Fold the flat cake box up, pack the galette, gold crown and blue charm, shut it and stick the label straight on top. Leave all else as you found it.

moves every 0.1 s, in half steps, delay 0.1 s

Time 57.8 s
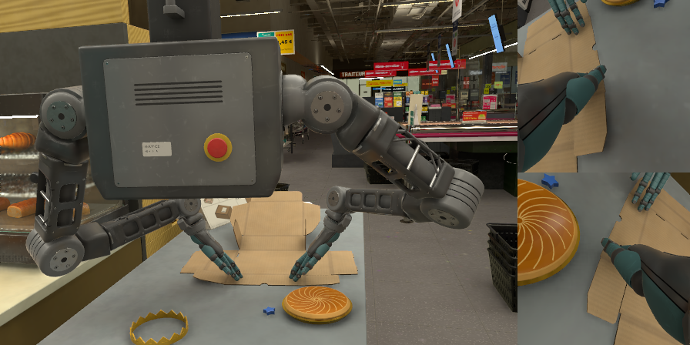C510 R546628537530595495407531518029t556604574i526641600m505655598r483644598e594554461 L457627541471596496406471484028t556396574i527360601m505347602r483357600e381583483

R576504482m501498503e525466476 L575508479m504501501
R576504482498500496500m501498503 L577510480m503501501
R574504480m501498504 L577510480m503500500
R570504482m500497504 L572508481m502500500e548500536
R545504486m500497504 L544508485m502499500e527496535
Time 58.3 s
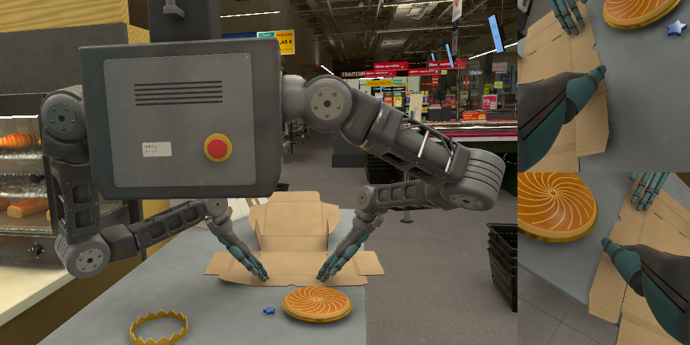C510 R564628533530595495407531519029t556604574i526641600m505655599r483644598e600546456 L475627538471596496406471484027t556396574i526360601m506348603r483357600e392585485

Rm500496505 L514510491
Lm501499500
Rm500496505
R500504493m500496505 Lm501499499
R500490493
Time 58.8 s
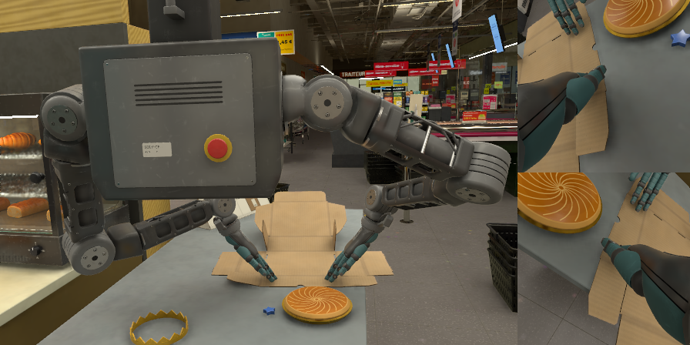C510 R567628533530595495406530519029t556604574i526641600m504654602r483644598e602543455 L478627537471596496406471484028t556396574i526360601m505346602r483357600e394585489

R509474492498500496500 Lm501500499
R546474485500502507500 Lm501502502
R588484478503504520500m500502498 Lm500502502
R612498476505506526500m500503496 Lm500504505
R612510481506506529500 Lm500505506
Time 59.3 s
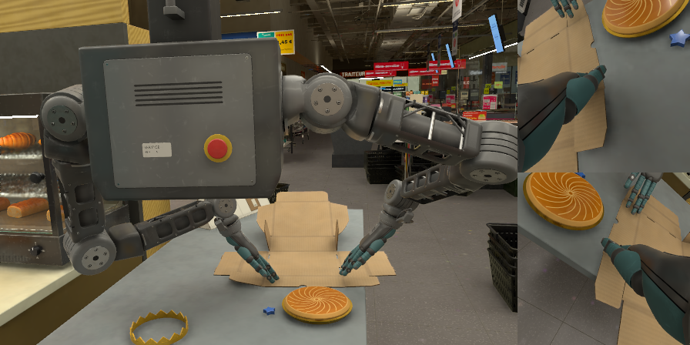C510 R579624529521598495405521521027t556604574i526641600m505652605r483644598e606532452 L479628536471595496406470485030t556396574i526359601m505343598r483357600e395585489

R607528487507502530500m500500499
R600546490507500530500m500499500 Lm500506507
R578564493507500528500m500499500 Lm500507508
R551576495506500522500m500504495
R513578500503498512500 Lm500507508
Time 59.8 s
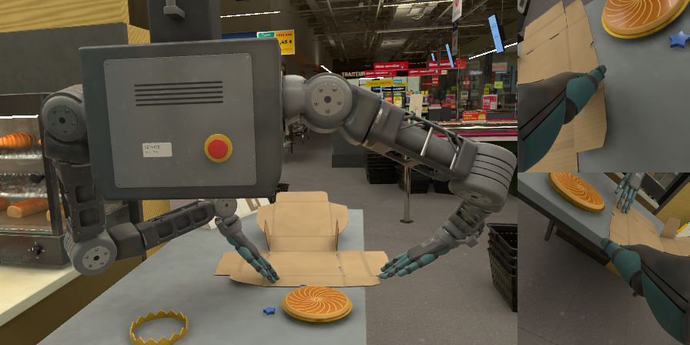C510 R604637526491600503403491524025t556604574i526641600m505647609r483644598e599547454 L479628536471595496406470485029t556396574i526359601m505344599r483357600e395585489

R483570502501498506500 Lm500508509
R462542504
R455508504 Lm500509509
R466476502498498496500m500499500 Lm500509510
R481456506499496494500m500503496 Lm500509510
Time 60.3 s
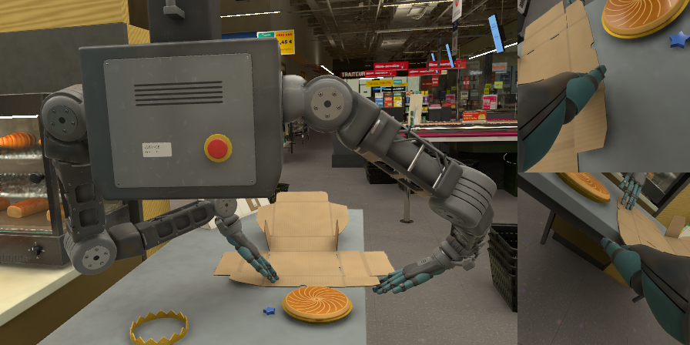C510 R597644526489599502403489522027t556604574i526641600m505650607r483644598e596553455 L479628536471596496406471485029t556396574i526359601m504345600r483357600e395585489

R492446511499492492500
R489444514497490490500r500501500 L494508498497500508500m500508509
R485446516498488489500e524456501
R482446517498488489500r499502498 Li500501500
R478448513497490488500r500499501 Li501497496m501507508
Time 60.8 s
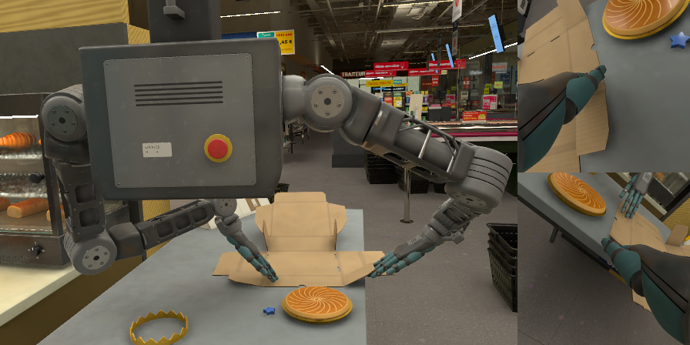C510 R594629530498600500401498514027t556604574i526641600m505650606r483644599e602542454 L479627536471596496405471485028t556396574i526360601m504347603r483357600e395585489

R470450513498492486500r500497503 Lm501507507
R463454510498494486500m500504495r500500499
R458458506498498486500m499504494r500499500 Lm501506506
R452466504500500487500m499505493r499505494 Li500497496m501507507
R445472504500500487500m499505492 Li500501500
